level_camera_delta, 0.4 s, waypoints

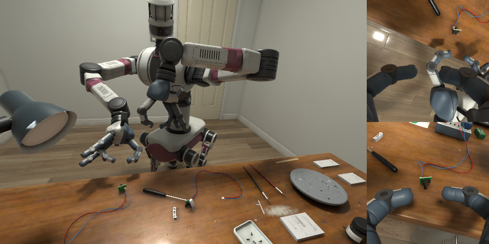R -170 339 420, 28 39 -88, -87 -28 -40, 32, tips 0 -26 130, 23 99 132, 0 23 131, -23 99 132. L -71 245 477, -15 93 -34, -77 -33 -55, 24, tips 0 22 129, 23 -102 130, 0 -20 130, -23 -102 129. Camera 403, 2 42 91, 100 -6 0

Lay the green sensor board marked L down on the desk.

R492469524500500500498t500501500i500504496m500500500r500504496 L500501500500500500499t500500500i500498499m500500500r500500500
